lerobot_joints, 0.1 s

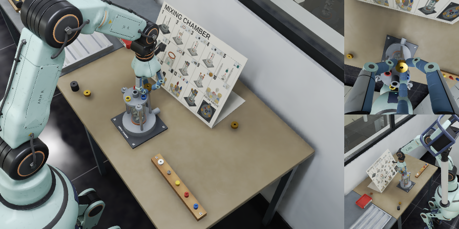R joints -13 17 109 -3 44 116, 426 104 186, 0 0 -100, -19 -98 0, 21, tips 0 -18 146, 16 9 146, -13 13 147. Torso joints 219. Base. Camera -9 -684 1235, 33 49 -81, 82 -57 -1
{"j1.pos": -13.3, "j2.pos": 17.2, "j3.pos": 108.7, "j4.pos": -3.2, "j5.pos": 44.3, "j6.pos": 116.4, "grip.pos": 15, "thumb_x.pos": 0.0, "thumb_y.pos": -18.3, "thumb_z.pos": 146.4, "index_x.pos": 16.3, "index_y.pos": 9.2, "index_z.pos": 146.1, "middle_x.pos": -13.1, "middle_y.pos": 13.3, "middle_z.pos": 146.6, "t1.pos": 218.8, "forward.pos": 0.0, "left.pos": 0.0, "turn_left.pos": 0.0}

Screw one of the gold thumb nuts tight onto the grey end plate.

{"j1.pos": -13.6, "j2.pos": 15.3, "j3.pos": 108.1, "j4.pos": -3.1, "j5.pos": 46.8, "j6.pos": 114.5, "grip.pos": 16, "thumb_x.pos": 0.0, "thumb_y.pos": -18.3, "thumb_z.pos": 145.4, "index_x.pos": 16.3, "index_y.pos": 9.2, "index_z.pos": 145.1, "middle_x.pos": -13.1, "middle_y.pos": 14.3, "middle_z.pos": 145.6, "t1.pos": 218.8, "forward.pos": 0.0, "left.pos": 0.1, "turn_left.pos": 0.0}
